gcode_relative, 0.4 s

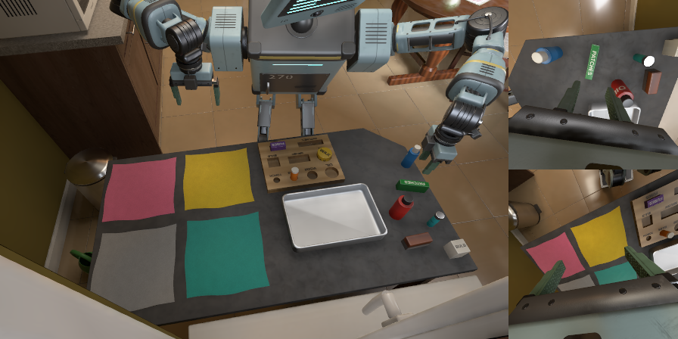R 369 -319 313, 0 0 -100, 0 100 0, 110. L 490 407 164, 0 0 -100, 99 -12 0, 47. Base. Camera 1066 -117 925, -58 -3 -81, -3 100 -1

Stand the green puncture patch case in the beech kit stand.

M100 (base) -0.1 16.1 -0.4
